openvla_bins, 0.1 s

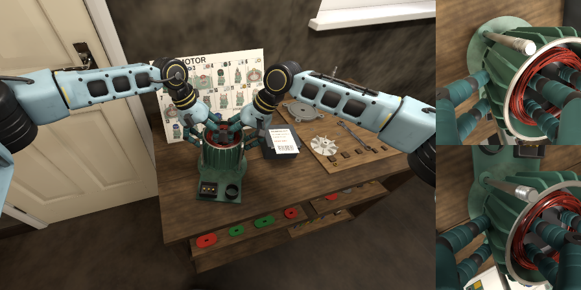R 66 -17 581, -36 60 71, -93 -29 -22, 35, tips 19 -27 131, 19 25 131, -19 26 131, -19 -27 131. L -33 -23 585, 35 64 68, 93 -19 -31, 36, tips 18 24 130, 19 -28 131, -19 -28 131, -19 25 131. Base. Head 4 48. Camera 558, 0 -67 -75

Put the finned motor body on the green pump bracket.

128 128 128 128 128 128 109 128 124 128 128 133 128 128 132 128 128 124 128 128 128 128 128 128 128 109 128 132 128 128 124 128 128 124 128 128 133 128 128 128 128 128 128
